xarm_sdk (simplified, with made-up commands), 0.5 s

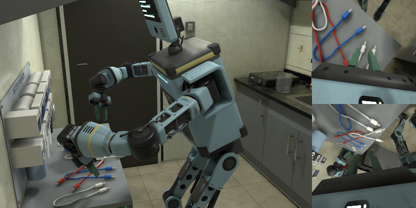R 428 -168 963, 2 68 -73, -79 -44 -42, 34. L 497 181 856, -39 -18 -90, -44 90 2, 25. Base. Camera 529 1377 1532, -23 -92 -31, -97 25 -1
right.set_servo_cartesian([428.1, -168.4, 963.4, -150.0, 32.1, -44.1])
right.set_gripper_position(264)
left.set_servo_cartesian([497.3, 181.1, 856.2, 179.0, -25.4, -153.4])
left.set_gripper_position(194)
base.move(0.0, 0.0, 0.0)

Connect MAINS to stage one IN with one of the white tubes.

right.set_servo_cartesian([427.9, -168.3, 963.5, -150.0, 32.1, -44.0])
left.set_servo_cartesian([505.4, 182.7, 838.7, 180.0, -25.9, -161.3])
